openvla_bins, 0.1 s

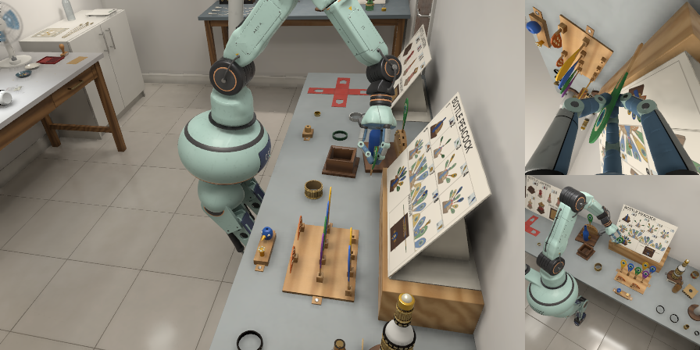R 317 -43 1156, -9 100 -1, 98 9 -18, 0, tips 0 -10 146, 5 3 145, -5 3 146. Base. Camera 1650, -8 -80 -59

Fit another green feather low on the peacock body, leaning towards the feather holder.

137 118 141 137 128 126 35 128 128 128 128 128 128 128 128 128 128 128 128
